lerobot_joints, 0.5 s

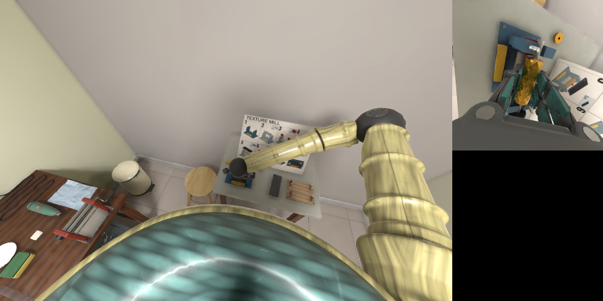R joints 89 18 55 120 44 72 29, 582 45 88, 44 -1 -90, 90 -2 44, 28. Torso joints 822. Camera 124 18 864, 60 15 -78, 24 -97 0
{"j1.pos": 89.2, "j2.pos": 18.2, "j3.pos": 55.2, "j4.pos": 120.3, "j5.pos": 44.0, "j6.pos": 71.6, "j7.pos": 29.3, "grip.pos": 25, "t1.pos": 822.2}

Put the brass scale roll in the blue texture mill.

{"j1.pos": 88.4, "j2.pos": 17.9, "j3.pos": 54.6, "j4.pos": 119.5, "j5.pos": 43.0, "j6.pos": 71.3, "j7.pos": 29.6, "grip.pos": 18, "t1.pos": 822.3}
